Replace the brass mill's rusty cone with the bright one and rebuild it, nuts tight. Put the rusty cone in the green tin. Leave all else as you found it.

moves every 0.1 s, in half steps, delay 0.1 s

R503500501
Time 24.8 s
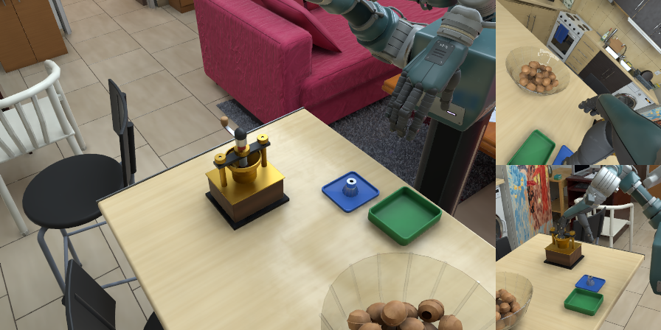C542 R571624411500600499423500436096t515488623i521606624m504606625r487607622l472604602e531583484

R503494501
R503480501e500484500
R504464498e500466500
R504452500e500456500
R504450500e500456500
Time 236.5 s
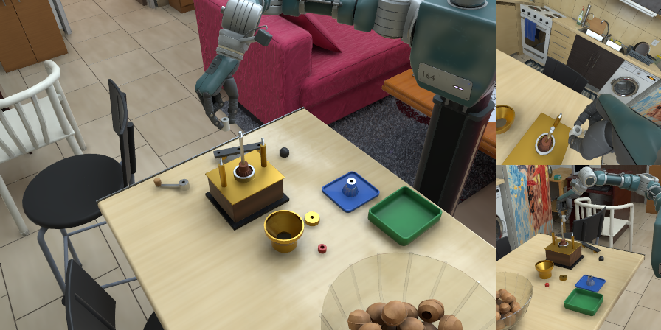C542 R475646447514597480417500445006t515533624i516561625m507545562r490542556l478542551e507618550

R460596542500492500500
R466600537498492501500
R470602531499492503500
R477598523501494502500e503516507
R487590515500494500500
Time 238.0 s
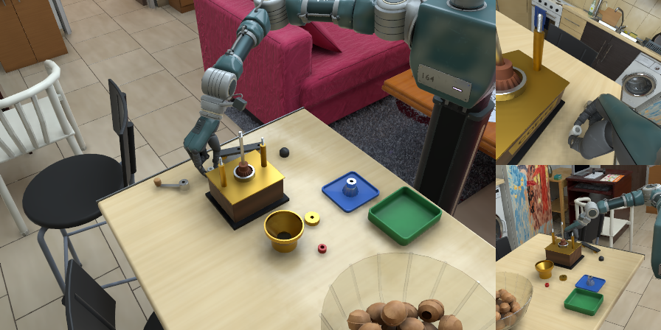C542 R462693460516597481423500436007t515532625i515562625m507545562r490542556l478542551e510630557

Rt500498500i500502500
Rt500495500i500505500m500500502r500500501l500499501
Rm500497504r500499504l501497503
Rm500498507l500499504
Ri500502500m500498508r500499507l501498504
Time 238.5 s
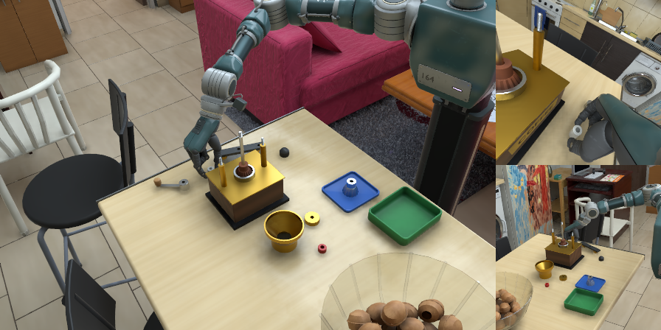C542 R462693460516597481423500436014t515527625i516567625m507544564r490541557l478541552e510630557

Rt500499500m499500506l501499505
Rm499500502r500500504
Rm500501502r500500502l500500503
Rr500500502
hold
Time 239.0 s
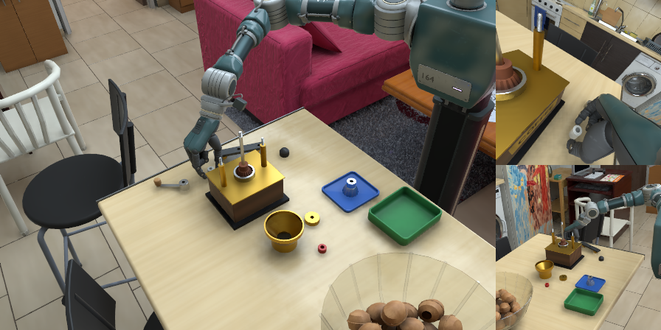C542 R462693460516597481423500436016t515525625i516569625m506543573r490540565l479539559e510630557

R503496501m500500501
R503484501
R504468498t500498500i499502500
R505444498
R507424497500502500500t500498500
R513406490497504499500
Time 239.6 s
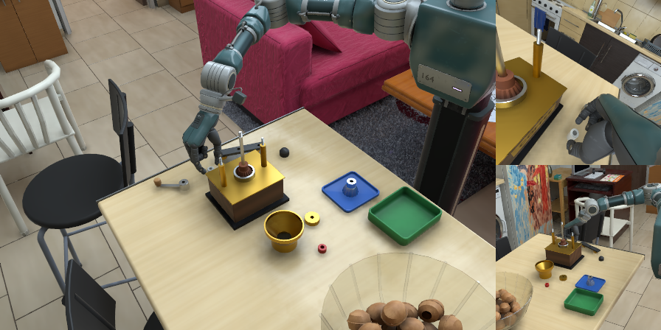C542 R462687460516597481423500436018t515524625i515570625m507543574r490540566l479539559e510628558

R522398481494506496500
R530398474494508496500e495474494
R536400468496508495500
R544406461496508495500
R548412456494508496500
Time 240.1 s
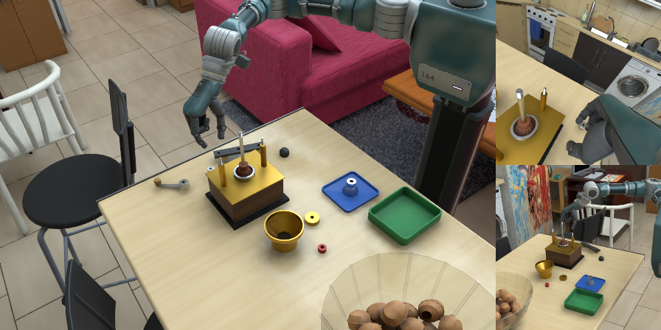C542 R467661455517596476420500441019t515523625i515571625m507543574r490540566l479539559e510622557

R551420453494508496500
R553428452494506496500
R550446456497504497500
R545462463497504497500
R532486473
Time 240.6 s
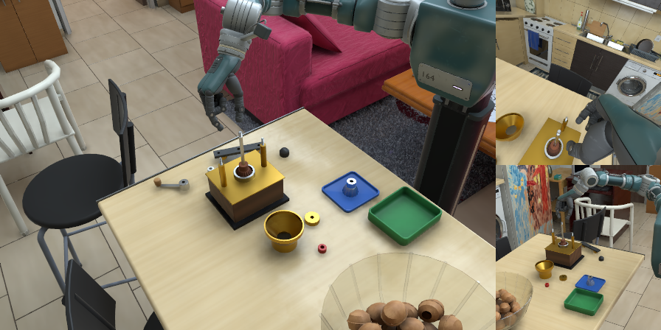C542 R480642443519594471416500446019t515523625i515571625m507543574r490540566l479539559e507618549

R520504482
R511510491e499496498
R505508498
R503504501
hold
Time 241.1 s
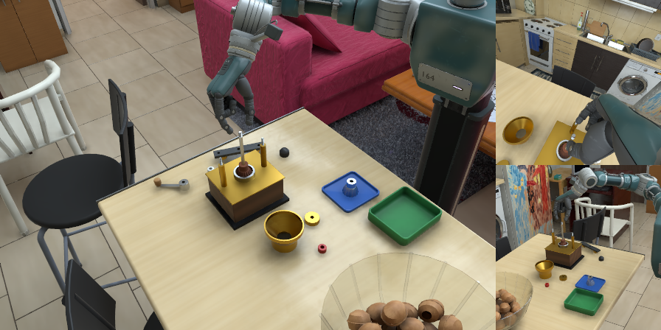C542 R484641439519593469415500447019t515523625i515571625m507543574r490540566l479539559e505616547

hold
hold
R504512500
R504528500
R502548499
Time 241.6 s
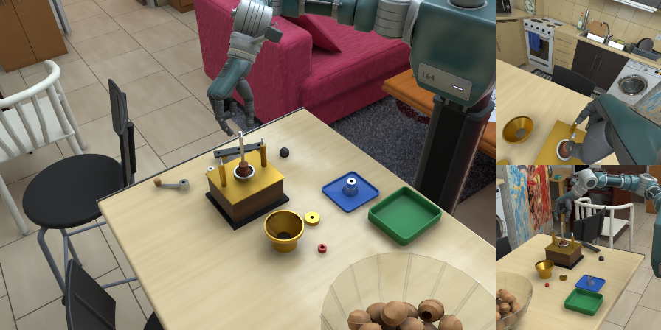C542 R484643439519593469415500447019t515523625i515571625m507543574r490540566l479539559e506617547

R502562499
R504568498
R504568500
R503566501
R503562501
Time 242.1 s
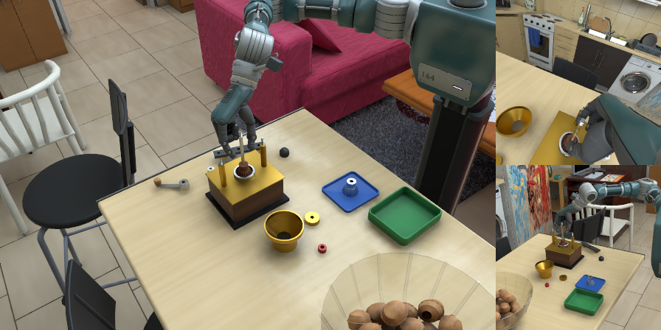C542 R484660438519593470415500447019t515523625i515571625m507543574r490540566l479539559e506622548

R503550501
R504536500
R504522500
R504512498
hold
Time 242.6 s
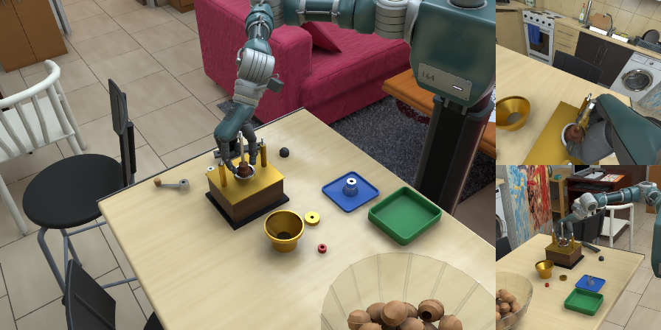C542 R484671439519593469415500447019t515523625i515571625m507543574r490540566l479539559e506626549

hold
R503498501
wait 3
R503498501t500503500i500498500
R503498503t501511498i501491498m500500499r500500498l500500499
Rt500506500i500496500m500500501r499500500l500500501
Rt500508500i500493500r500500501
R504498500t500501500m500500501r500500501
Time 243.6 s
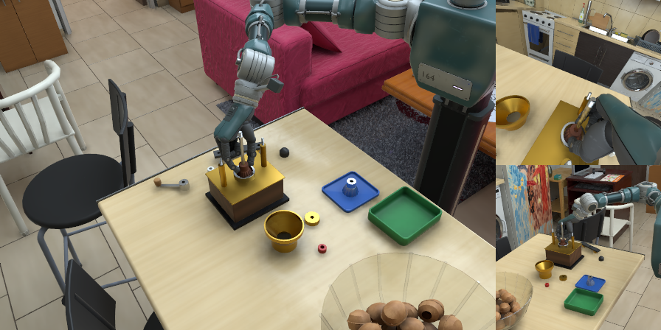C542 R484671439519593469415500447010t515530624i515565624m507543573r490540565l478539559e506626549

Rt502516495i503485495m500500498r500500498l501500498
Rt503530487i505472487m500500497r500500497
Rt505536481i507466481m500500497r500500497l501500497
Rt505535482m500500497r500500497l501500497
Rt506536482i505464481m500500497r500500497
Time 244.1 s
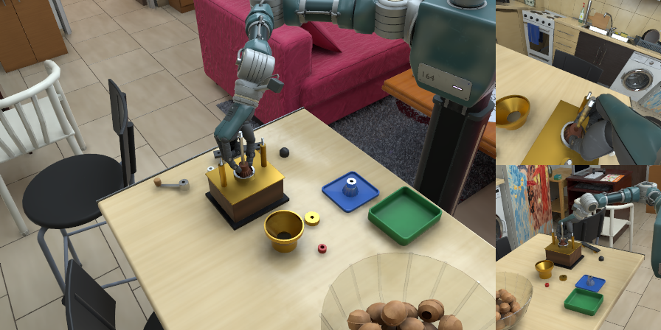C542 R485671439519593470415500447005t514533623i518563625m507543572r490540564l479539558e507626550

Rm500500497r500500497l501500498
Ri507465481m500500497r500500497l500500498
hold
Rm500500497r500501497l500500498
hold
R501498502m500500497l500501498
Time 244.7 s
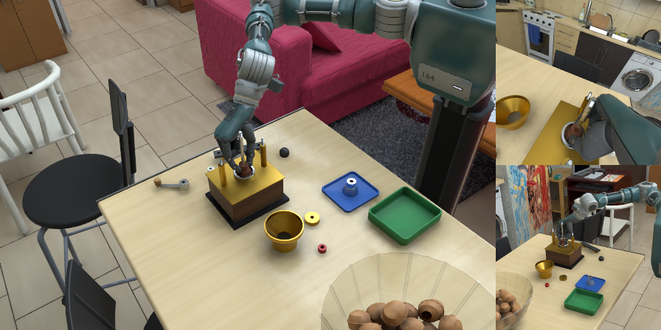C542 R485671439519593469415500447005t514533623i516562624m507543567r490540559l479539553e507626550

Re499492498
Rt506537481m500501498r500501499l500501499
hold
hold
R503492501m500501500r499501499l500501499
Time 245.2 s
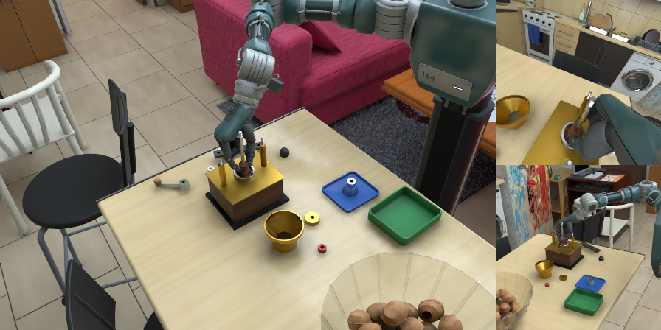C542 R484671439519593469415500447005t515533623i516562624m507544563r490541557l478540551e506625550

R503486501
R502480499
R502476499
R504472498
R503472501
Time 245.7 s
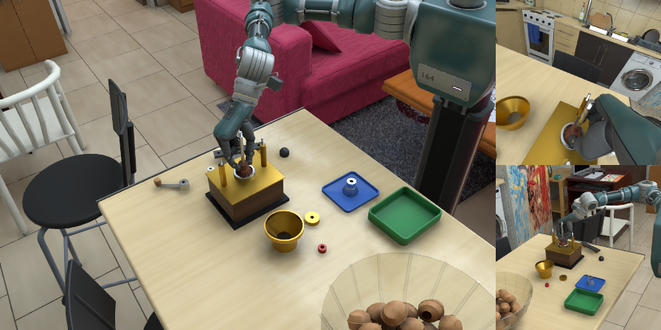C542 R484669439520593470415501447006t516533624i515562624m507545563r490542556l478541551e506625550

R503470501
R503472501
R503474501
R503476501
R503476501
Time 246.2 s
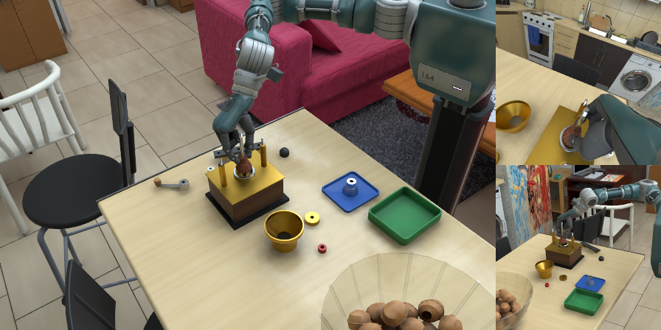C542 R484664439519593469415500447006t516533623i515562624m507545563r490542556l478541551e506624550

R503478501
R503478501
R503478501
R503478501
R503478501
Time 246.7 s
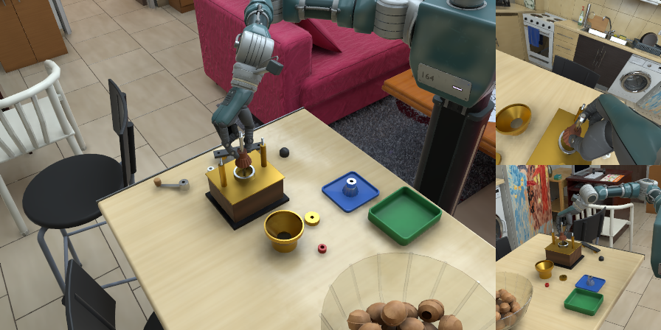C542 R484660439519593470415500447006t516533623i515562624m507545563r490542556l478541551e506623550

R503476501
R503476501
R503478501
R503480501
R503478501
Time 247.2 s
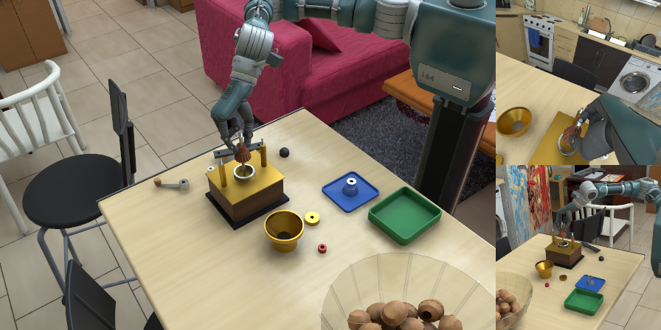C542 R484656439519593469415500447006t516533623i515562624m507545563r490542556l478541551e506621549

R503478501
R503476501
R503476501
R503478501
R503478501
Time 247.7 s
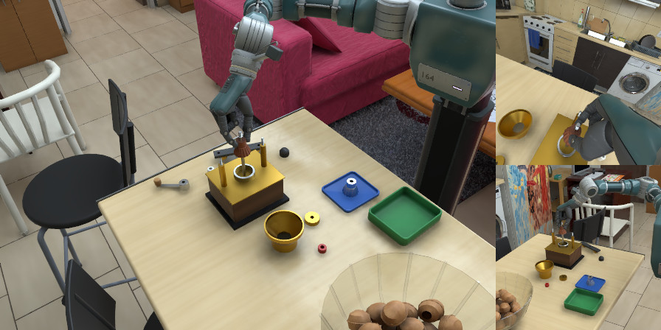C542 R484652439519593469415500447006t516533624i515562624m507545563r490542556l478541551e506620549

R501478502
R501478502
R503478501
R503478501
R503478501
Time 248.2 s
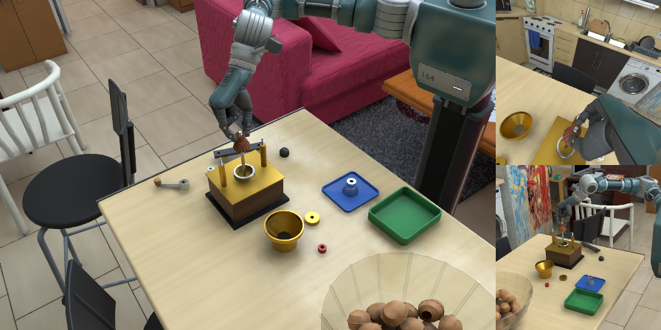C542 R484648439519593470415500447006t516533624i515562624m507545563r490542556l478541551e506619548

R503476501
R503476501
R503478501
R503478501
R503478501
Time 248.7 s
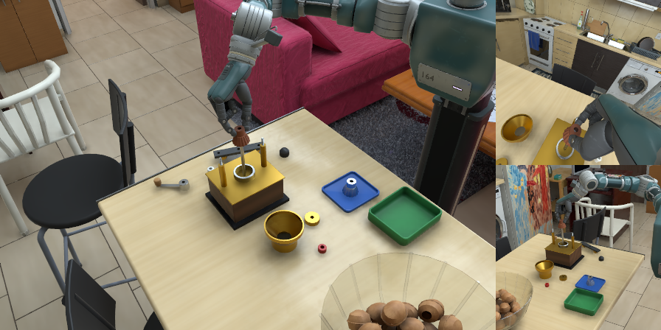C542 R484644439519593469415500447006t516533624i515562624m507545563r490542556l478541551e506618548

R503478501
R503478501e500490500
R503478501e500490500
R503478501e499494498
R503478501e499496498
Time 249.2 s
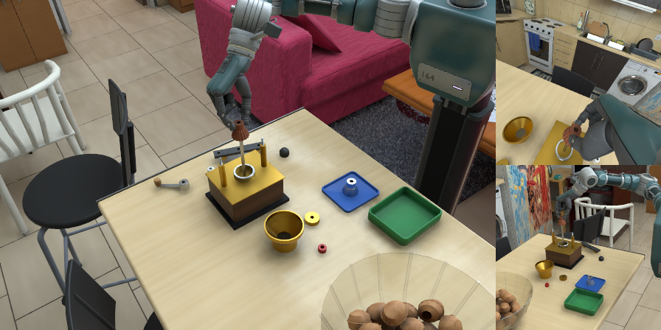C542 R484640439519593469415500447006t516533624i515562624m507545563r490542556l478541551e506616547

R503478501e499496498
R503478501e499496498
R504480500e499496498
R504484500e499494492
R510486498e498496496
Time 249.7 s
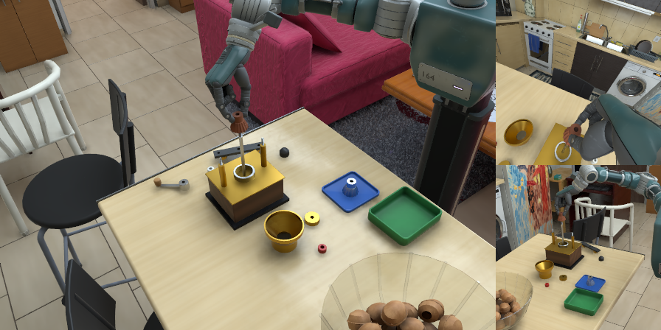C542 R484635440519593469415500447005t516533623i515562624m507545563r490542556l478541551e506615547

R529484491500496500500e498490490
R553482485500492500500
R576488479500482500500
R592498474500472500500
R595508473502466499500
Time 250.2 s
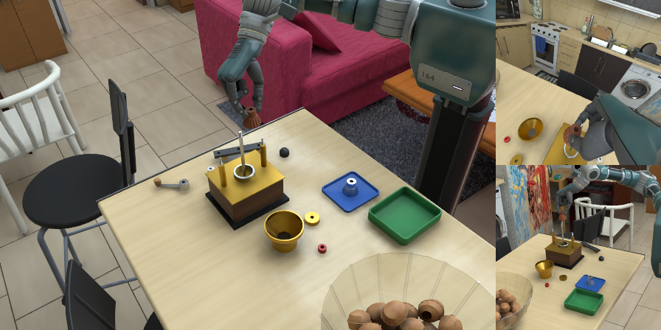C542 R494631437521593470419500441005t516533623i515562624m507545563r490542556l478541551e505613544

R593514474502462499500
R592518474500460500500
R590520475498460501500
R592524474500460500500e491504475
R590526475500462500500t504536482r500501500
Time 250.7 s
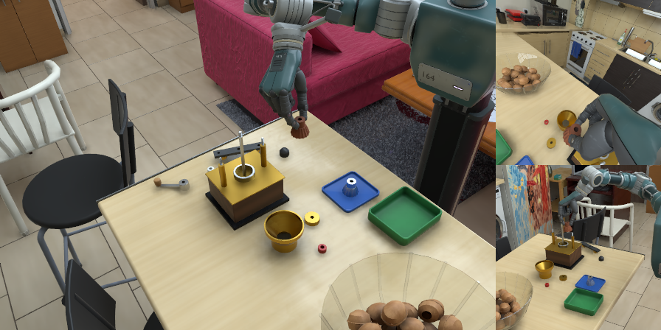C542 R518636430529593480443500418005t516533623i515562624m507545563r490542556l478541551e503614538

R589528473499462498500
R589530473499462498500
R587534474500462500500
R586536477500460500500
R583540476500460500500
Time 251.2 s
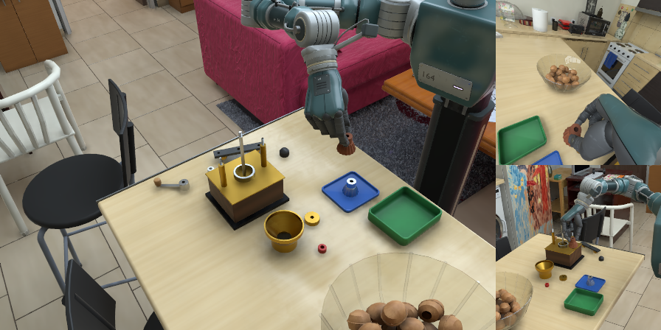C542 R541644424534593491475500403005t516533623i515562624m507545563r490543556l478541551e500617527

R583542476500462500500e496522438
R582548477499462498500e499522439
R578552478499462498500
R573560478500462500500
R568564481500464500500
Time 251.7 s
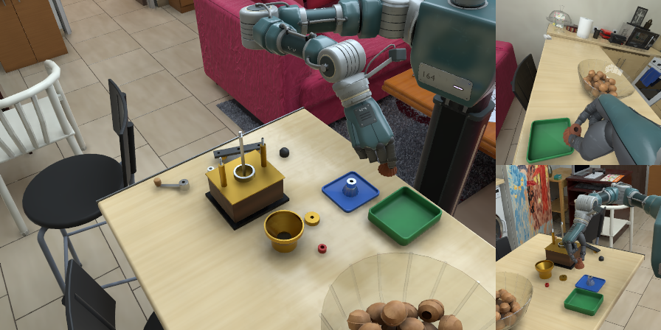C542 R562656418536593504511500401005t516533623i515562624m507545563r490543556l478541551e500623510

R556568484500472500500
R542566490498480501500
R524556496498490501500
R513542499500496500500
R506526499
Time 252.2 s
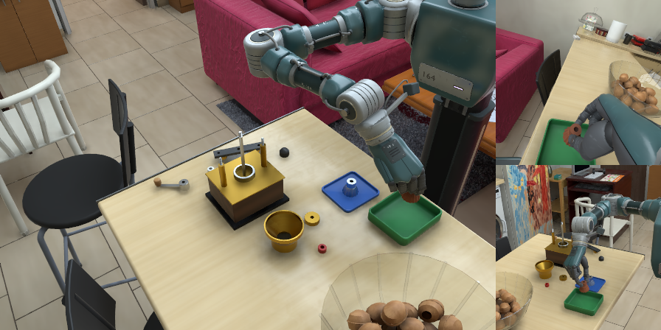C542 R574673415533593512534500406005t516533623i515562624m507545563r490543556l478541551e502634499

R504512498
R502504499
hold
hold
hold
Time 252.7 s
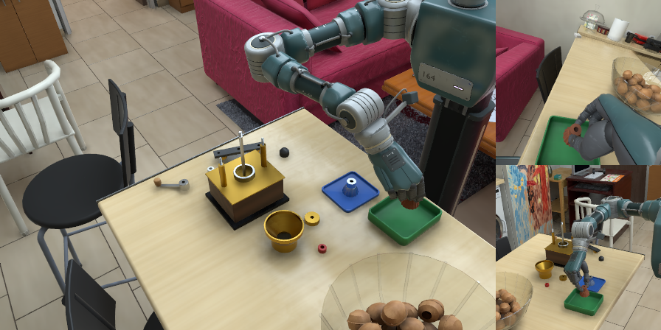C542 R574677415534593512534500406005t516533623i515562624m507545563r490543556l478541551e503636498

R501508506
R499520512
R498528514e497510519
R497530512e498510516
R501532506e500516511
R503532501e502520505
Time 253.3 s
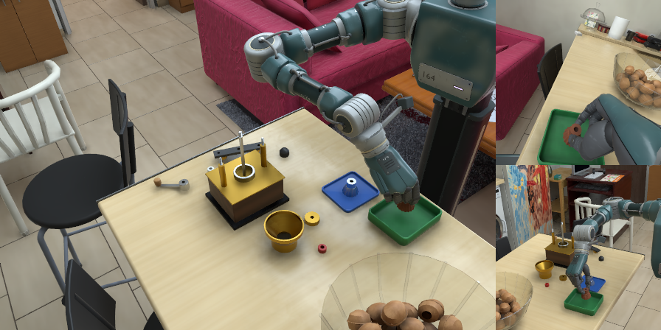C542 R573682417534593512534500406005t516533623i515562624m507545563r490543556l478541551e502638502

R502528499e502514504
R503524501e502512504
R502516499e501508502
R502510499t502528488i505472487
Rt501510497i502490497
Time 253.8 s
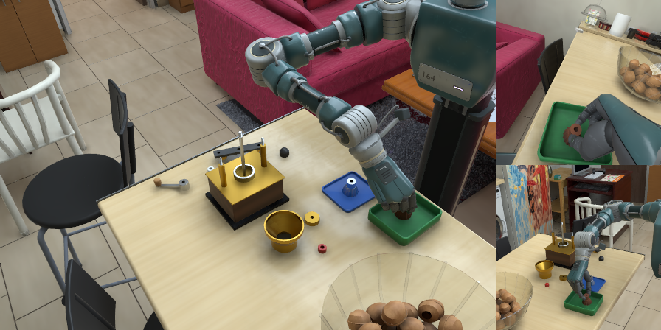C542 R573689418534593512534500406005t516533623i515562624m507545563r490543556l478541551e503642502

Rt500499500i499500500
Rt500499500i499501500
Rt500499500i500502500
Rt500499500i500502500
Rt500494500i500506500m500499502r500499501l500499501
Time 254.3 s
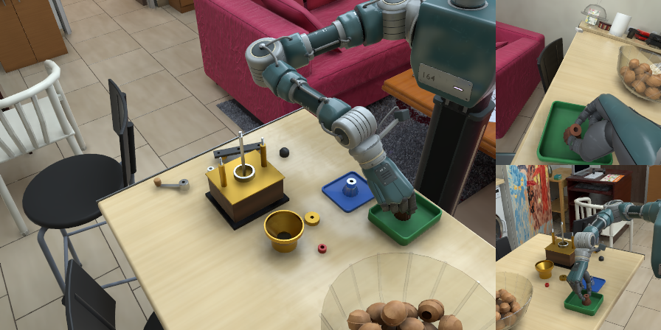C542 R573690418534593512534500406010t516530624i516565625m507545563r490543556l478541551e503642502

Rt499491500i499507500m500499505r500500503l500499503
Rt499494500m500498507r500499504l501498506
Ri500501500m499499507r500497504
R504498500m499500506r500498505
R504488500r500499505l500500502
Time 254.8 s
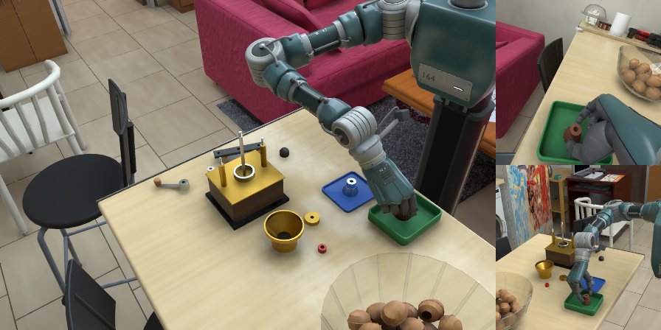C542 R573690418534593512534500406019t515523624i515571625m506543571r490540561l479539556e503642502

R504474498i500499501
R502460499l500500502
R503452501r500500501
R503456501m500500501r500500501l501500502
R504468500
